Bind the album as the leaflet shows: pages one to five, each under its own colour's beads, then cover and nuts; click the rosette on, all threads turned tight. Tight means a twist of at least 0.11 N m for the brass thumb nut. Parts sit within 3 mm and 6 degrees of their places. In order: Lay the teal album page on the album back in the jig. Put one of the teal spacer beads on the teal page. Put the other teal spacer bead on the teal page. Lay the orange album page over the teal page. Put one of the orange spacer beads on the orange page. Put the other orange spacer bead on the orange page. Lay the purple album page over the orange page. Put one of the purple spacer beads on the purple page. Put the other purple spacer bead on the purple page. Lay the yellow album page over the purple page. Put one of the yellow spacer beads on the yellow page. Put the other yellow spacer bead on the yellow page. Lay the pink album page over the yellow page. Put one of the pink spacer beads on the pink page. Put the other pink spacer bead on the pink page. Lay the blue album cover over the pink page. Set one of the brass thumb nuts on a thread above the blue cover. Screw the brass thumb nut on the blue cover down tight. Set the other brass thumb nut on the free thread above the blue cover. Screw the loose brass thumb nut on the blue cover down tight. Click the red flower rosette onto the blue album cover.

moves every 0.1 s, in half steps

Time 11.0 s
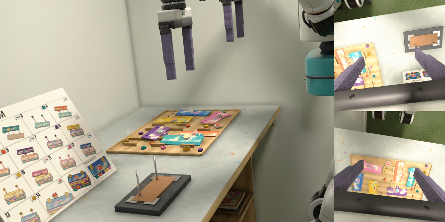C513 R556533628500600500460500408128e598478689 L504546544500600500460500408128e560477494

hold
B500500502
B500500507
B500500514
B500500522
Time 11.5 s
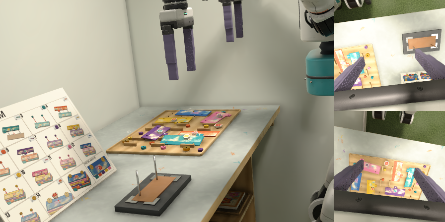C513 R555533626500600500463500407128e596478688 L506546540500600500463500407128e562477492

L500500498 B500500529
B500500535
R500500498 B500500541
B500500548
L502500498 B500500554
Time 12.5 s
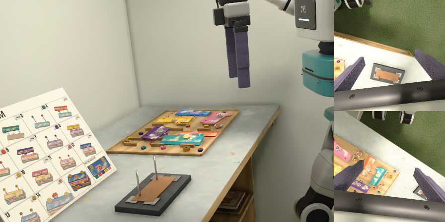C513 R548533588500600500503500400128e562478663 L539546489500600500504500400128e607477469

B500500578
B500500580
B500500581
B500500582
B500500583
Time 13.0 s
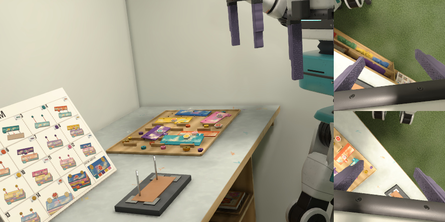C513 R554533559500600500534500406128e544478635 L576546462500600500534500406128e647477464

B500500583
B500500581
B500500580
B500500578
B500500575
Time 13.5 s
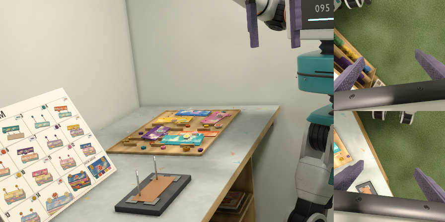C513 R569533534500600500561500421128e536478603 L618546448500600500561500421128e686477472

B500500571
B500500567
B500500563
B500500559
B500500553
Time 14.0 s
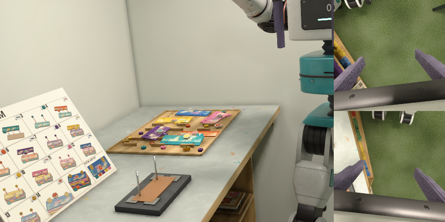C513 R585533518500600500579500438128e536478576 L654546447500600500579500438128e715477487

L498500500 B500500547
R498500500 B500500541
B500500535
B500500528
L498500500 B500500521
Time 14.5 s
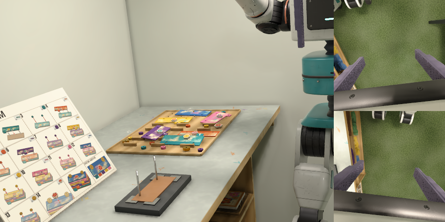C513 R596533511500600500586500450128e540478561 L674546450500600500586500450128e730477499

R498500502 B500500514
B500500507
L498500500 B504500502
B516500500
B531500500
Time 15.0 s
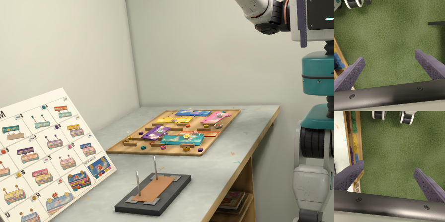C513 R595533507500600499587500451128e539478556 L674545447500600499587500451128e730477499

B544500500
B552500500
B556500500
B556500500
B551500500
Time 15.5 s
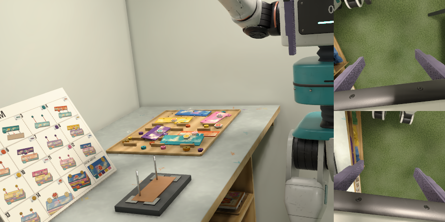C513 R581533481500600500587500451128e525478531 L660546421500600500587500451128e717477475

B541500500
B527500500
B512500500
B502500496
B501500488
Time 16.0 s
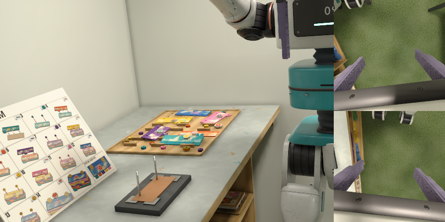C513 R575533473500600500587500450128e519479520 L654546412500600500587500451128e710477463

B505500478
B509500469
R496502498 L496502498 B512499460
B515499451
R498500502 B517499443
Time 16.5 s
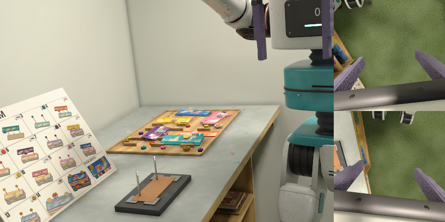C513 R560533475500600500579500438128e513479530 L629546404500600500579500438128e694477448

R498500500 L498500500 B518499437
L498500500 B519499432
B521499428
B522499424
L498500500 B522498421
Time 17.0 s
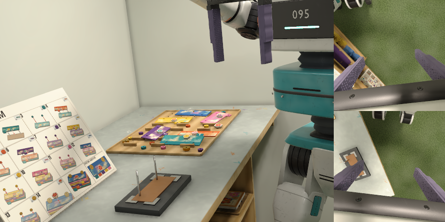C513 R534533485500600500559500419128e503479550 L580546398500600500559500419128e656477423

B522498420
B522498421
R500500502 B522499423
B521499426
B520499430
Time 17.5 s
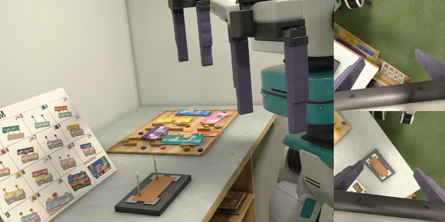C513 R510533505500600500532500405128e500479576 L529546407500600500533500405128e608477409

B519499435
B517499441
R500500498 L502500498 B515499448
B512499456
B510499465
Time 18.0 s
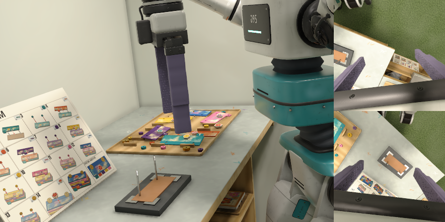C513 R497533521500600500513500401128e502479594 L496546422500600500513500401128e572477407

B507500474
B505500483
R502500496 L504500498
hold
L502500498
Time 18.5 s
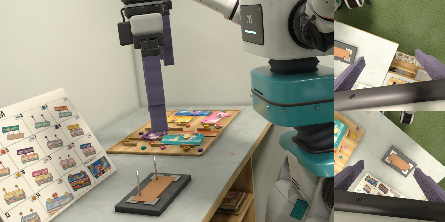C513 R496533524500600500509500400128e503479598 L491546426500600500509500400128e563477408

hold
R498500502 L498500500
hold
hold
hold
R502518522502502500460
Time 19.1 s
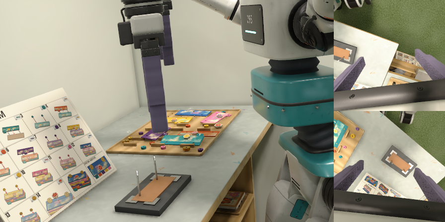C513 R495533525500600500509500400128e503479598 L490546426500600500509500400128e563477408

R504536546502504498460
R507550565504506496460
R508560575506506496460
R510564579506506498460
R510564579504506498460e509530569
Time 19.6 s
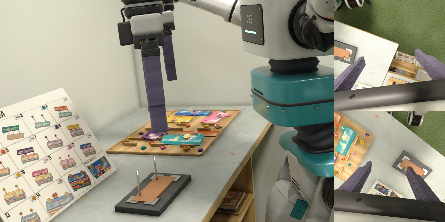C513 R497547542502600504503504400088e503486614 L490546426500600500509500400128e563477408

R510564581506508496460e513528567
R510564581506508496462e517530565
R508564581506506498500
R508564581506506498500
R510564581506508496500
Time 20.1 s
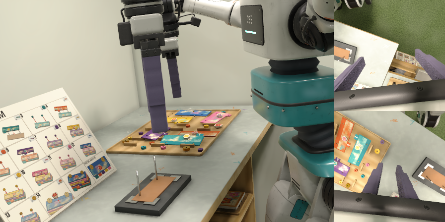C513 R500565564504600508497509400034e508495633 L490546426500600500509500400128e563477408

R510564581506508496500
R508564581508506499500
R508564581508506499500e538530553
R510564581506506498500e544530551
R510564579506506498500e545532548
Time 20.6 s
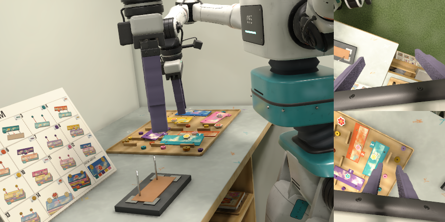C513 R502583587507599514491514401034e518505649 L490546426500600500509500400128e563477408

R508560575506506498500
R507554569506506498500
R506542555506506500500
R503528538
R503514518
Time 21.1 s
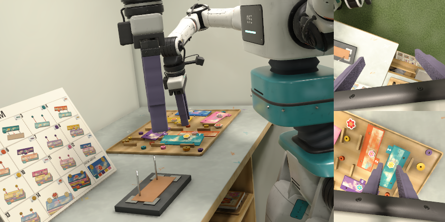C513 R504597603509598518486519403034e529512658 L490546426500600500509500400128e563477408

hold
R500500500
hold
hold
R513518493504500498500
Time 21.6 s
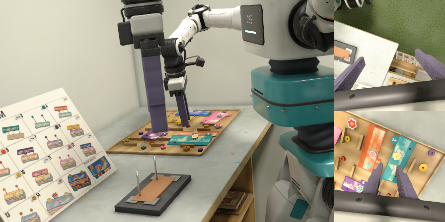C513 R504597604508598518486519403034e529513658 L490546426500600500509500400128e563477408

R525536488510498497500
R527540486510496497500
R523534488508496497500
R515528493
R506524498502500500500
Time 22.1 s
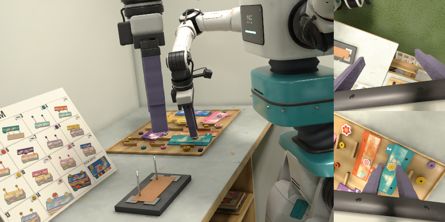C513 R510606601511596526489527404034e521516652 L490546426500600500509500400128e563477408

R502522500
R500518500
R500510500
R500504500
hold
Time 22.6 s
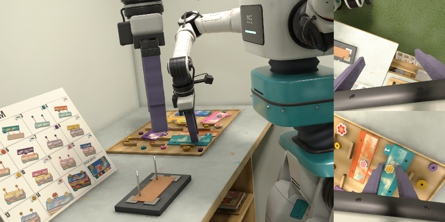C513 R510610601511596526488527404034e520518652 L490546426500600500509500400128e563477408

hold
R500500500500500500483
hold
hold
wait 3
R500494500
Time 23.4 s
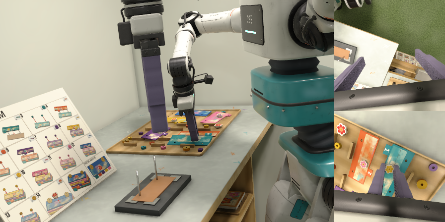C513 R510610601511596526488527404021e520518652 L490546426500600500509500400128e563477408

R500472498500504502500e506482504 Le500500500
R498446496500512504500e511470511
R495426486500524506500
R492420471497532508500
R484430449497534510500
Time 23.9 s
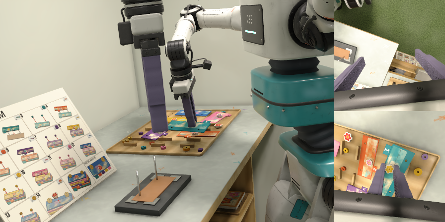C513 R509595598509597523472525407021e522511653 L490546426500600500509500400128e563477408

R479448428497536510500
R474470414497536510500
R473486408497536510500e439482427
R473494406495536510500e445486426
R471496406495536510500e453492430
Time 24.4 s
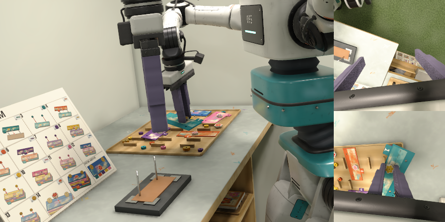C513 R503587575507598518440519422021e507506636 L490546426500600500509500400128e563477408

R471496408495536508500e458496425
R471496408495536508500e464496425
R473496406493536510500
R473496406493536510500
R473496408495538508500
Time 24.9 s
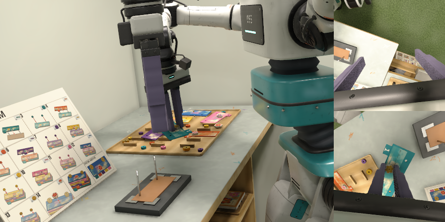C513 R495586549505599512416511447021e497505614 L490546426500600500509500400128e563477408

R471496408495538508500
R471496406493536508500
R473496406494536506500
R473496408494536506500
R471496408493536508500
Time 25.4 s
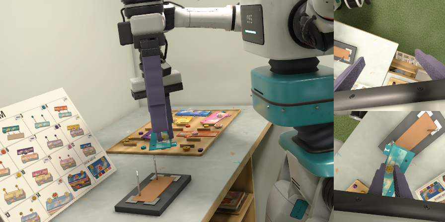C513 R487585523504600507402505480021e494506592 L490546426500600500509500400128e563477408

R471498406493536508500
R473502408494536506500e510502423
R476512422494532504500
R479522438494526504500
R489528465496516504500
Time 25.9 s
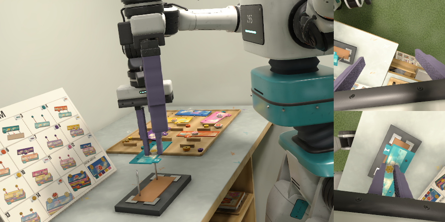C513 R481587500501600501401501511021e496509572 L490546426500600500509500400128e563477408

R495526490498508502500
R498518500
hold
hold
hold
R500504500
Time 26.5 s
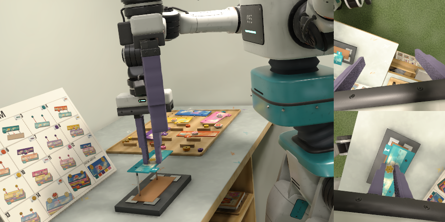C513 R480591499501600500401501515021e496511571 L490546426500600500509500400128e563477408

R500508500
R500514500
R500518500
R500522500
R500522500
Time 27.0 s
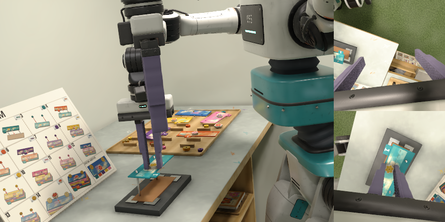C513 R480595499501600500401501515021e496514571 L490546426500600500509500400128e563477408

R500514500
hold
hold
R500516500
R500534500
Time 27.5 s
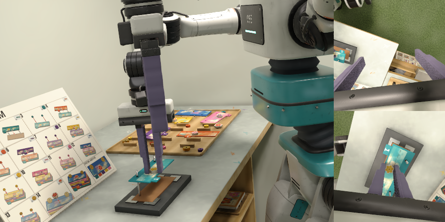C513 R480598499501600500401501515021e496515570 L490546426500600500509500400128e563477408

R500544500500500498500
R500544500
R500538500
R500528500
R500516500
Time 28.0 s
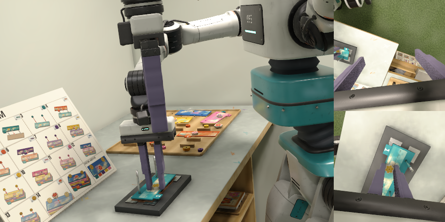C513 R480609499502600500401501515021e497521569 L490546426500600500509500400128e563477408

hold
hold
R500502500500500500510
hold
hold
hold
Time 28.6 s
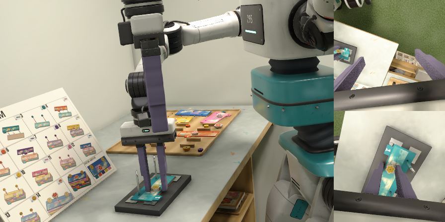C513 R480609499501600500401501515031e497522569 L490546426500600500509500400128e563477408

R498496500
R498474500
R500446500
R500422500
R500412506
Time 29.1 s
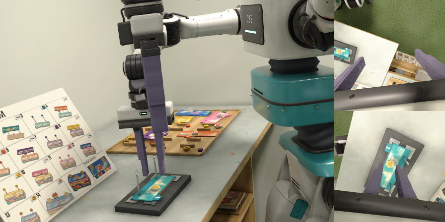C513 R480596499501600500401501515031e496516570 L490546426500600500509500400128e563477408

R495432538498502500500
R488464573496504502500
R485492591496504502500
R487510597496504500500
R487516597496504500500
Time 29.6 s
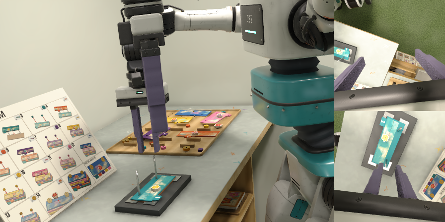C513 R477591520500600496402500518031e493509592 L490546426500600500509500400128e563477408

R487518597496504502500
R486520599496504502500
R486520599496504500500e521500594
R485518597496502500500
R485516597496502502500
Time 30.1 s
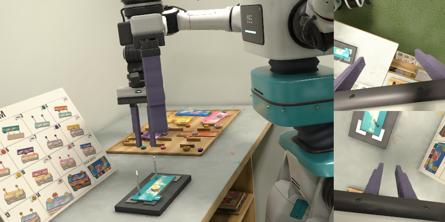C513 R473595547498600491402500521031e498510620 L490546426500600500509500400128e563477408

R487518597494504502500
R487520597494504500500
R487520597496504500500
R485518597496504502500
R485516597496504502500
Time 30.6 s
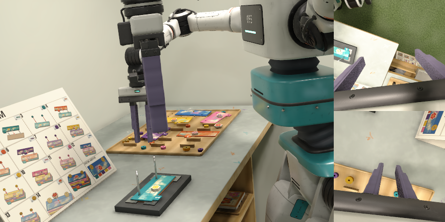C513 R469601574496599485403500525031e511514642 L490546426500600500509500400128e563477408

R485516595496504502500
R485516589496504502500e547506544
R488516581e539504535
R489512565498502500500e532504527
R493508546498502500500e523502518
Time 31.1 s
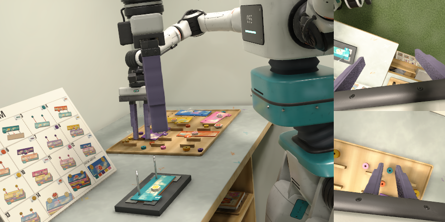C513 R465604596495598482404500527031e523517654 L490546426500600500509500400128e563477408

R496504524
hold
hold
hold
R500520498
R500540498
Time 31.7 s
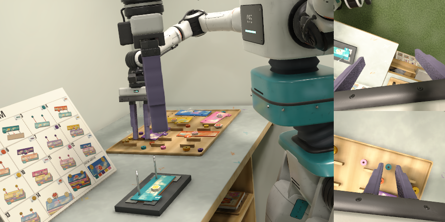C513 R465606597495598482404500527031e524517655 L490546426500600500509500400128e563477408

R500542498
R500532496
R500518498
hold
hold
R500500500500500500482
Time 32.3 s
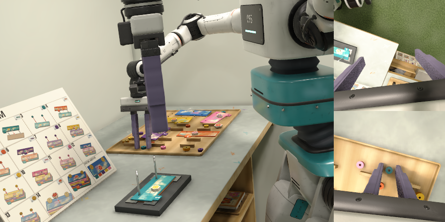C513 R465614597495598482404500527031e523520654 L490546426500600500509500400128e563477408

hold
hold
hold
hold
hold
R500496500
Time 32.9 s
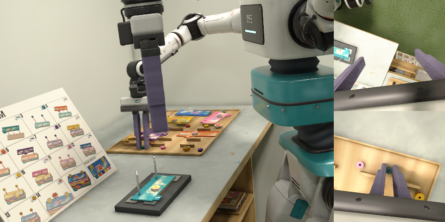C513 R465614597495598482404500527017e523520654 L490546426500600500509500400128e563477408

R502476494
R503454482
R507450454
R512456427
R515464411e464482469
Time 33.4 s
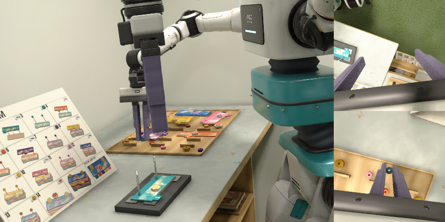C513 R467602585495598482404500528017e520517652 L490546426500600500509500400128e563477408

R517470405e459480461 Le500498502
R517474405e457484457
R517474405e457488453
R515474405498500500500e456488445
R515476405e457488439
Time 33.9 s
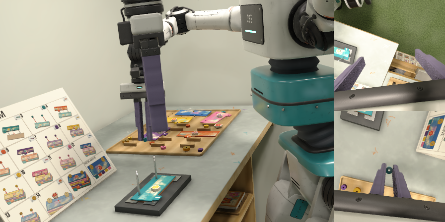C513 R472595559495598482404500528017e508512639 L490546426500600500509500400128e563476408

R517476405e459484433
R517474405e461488429
R517474405e465490427
R517476403e468488419
R515478405
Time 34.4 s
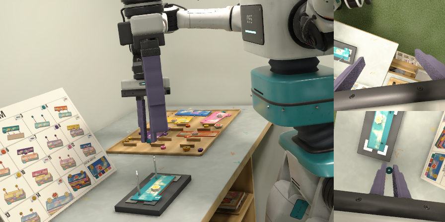C513 R477588532495598482404500527017e498509618 L490546426500600500509500400128e563477408

R515480407
R514496419
R511510437
R507520464
R503524488
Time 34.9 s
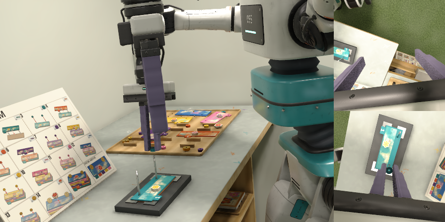C513 R480590515495598482404500528017e494509601 L490546426500600500509500400128e563477408

R498516500500500500500
hold
hold
hold
R502504500
R500510500
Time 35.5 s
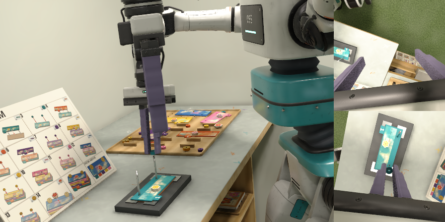C513 R480591516495598482404500528017e494510601 L490546426500600500509500400128e563477408

R500514500
R500516500
R500526500
R500540500
R500552500
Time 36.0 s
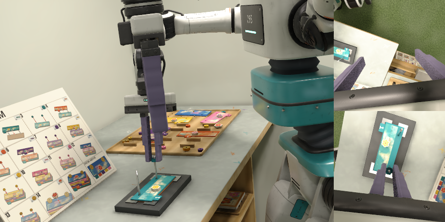C513 R480598516495598482404500527017e493514600 L490546426500600500509500400128e563477408

R500556500
R500546500
R500534500
R500518500
hold
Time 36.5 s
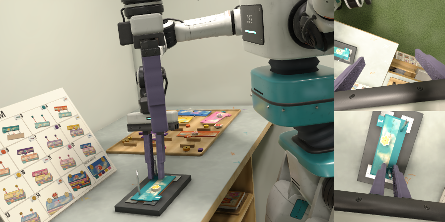C513 R480609516495598482404500528017e493520599 L490546426500600500509500400128e563477408

hold
R500500500500500500514
hold
hold
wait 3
R500494500
